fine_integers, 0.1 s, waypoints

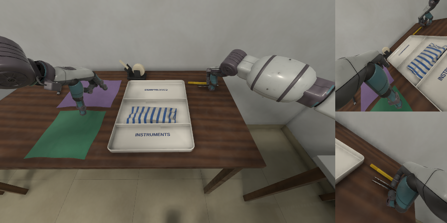R 874 -255 828, 2 1 -100, 100 2 2, 4, tips 24 40 133, 27 73 135, 8 54 81. L 610 293 974, 9 0 -100, -95 31 -8, 81, tips 21 11 153, 22 -127 154, 8 -54 100. Base. Head 0 49. Camera 233 0 1322, 66 0 -75, 0 -100 0
87360,-25515,82805,21909,22376,367,365,2426,3971,13317,2680,7314,13526,838,5439,8141,61003,29342,97351,-18074,24806,-754,8057,2117,1057,15279,2218,-12694,15372,810,-5386,10025,0,0,0,25,8489

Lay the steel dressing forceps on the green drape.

87360,-25525,82783,21941,22370,317,0,2489,4262,13228,2706,7050,13389,835,5440,8129,61000,29341,97343,-18080,24711,-823,8453,2123,1337,15208,2128,-12948,15264,812,-5404,9380,-34,79,2,37,8479
